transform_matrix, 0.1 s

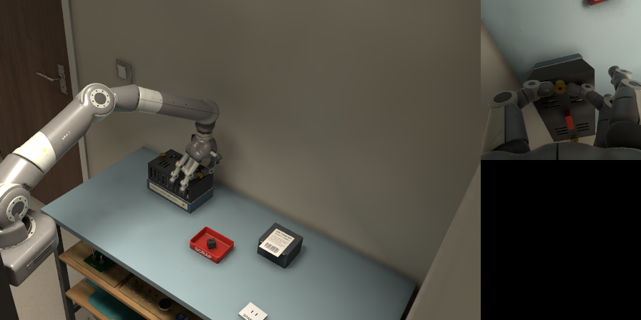R 709 -276 139, -5 3 -100, -87 50 5, 19, tips 0 -23 157, 30 95 176, 0 19 160, -30 102 173. Base. Camera -629 -861 1272, 77 25 -58, 37 -93 9
matrix: -0.498 -0.866 -0.047 0.709 -0.867 0.498 0.027 -0.276 0.000 0.054 -0.999 0.139; gripper: 0.019; thumb: 0.000 -0.023 0.157; index: 0.030 0.095 0.176; middle: 0.000 0.019 0.160; ring: -0.030 0.102 0.173
base: 0.000 0.000 0.000

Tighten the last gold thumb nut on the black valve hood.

matrix: -0.491 -0.870 -0.047 0.708 -0.871 0.490 0.027 -0.276 0.000 0.054 -0.999 0.139; gripper: 0.004; thumb: 0.000 -0.022 0.157; index: 0.030 0.096 0.176; middle: 0.000 0.017 0.160; ring: -0.030 0.103 0.173
